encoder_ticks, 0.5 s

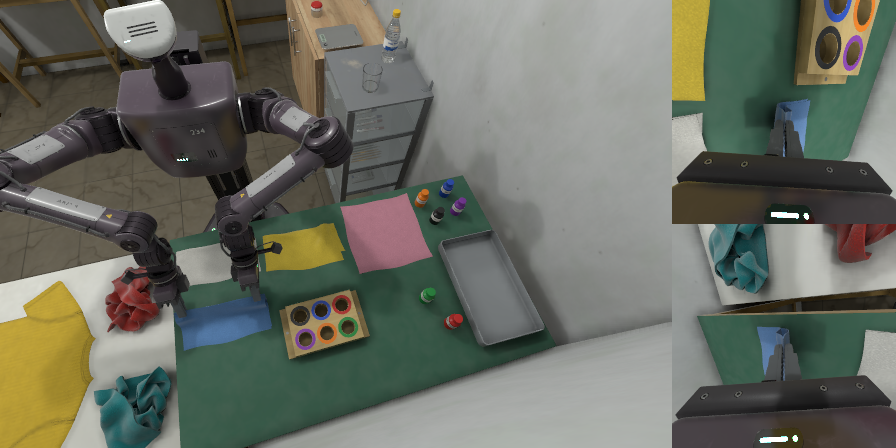R joints 119 29 -123 114 -57 -15 -101, 537 -100 54, 52 2 -86, -86 -3 -52, 2. L joints 118 28 -121 114 -62 -16 85, 530 107 53, 51 2 -86, 86 3 51, 2. Torso joints 676. Base. Camera 821 248 996, -45 12 -89, 20 98 3
3401,2375,647,3345,1395,1878,904,2,3389,2369,669,3349,1344,1871,3015,2,676,0,0,2048

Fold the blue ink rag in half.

3377,2375,615,3443,1406,1710,976,0,3370,2346,630,3441,1346,1713,3117,0,676,0,0,2048
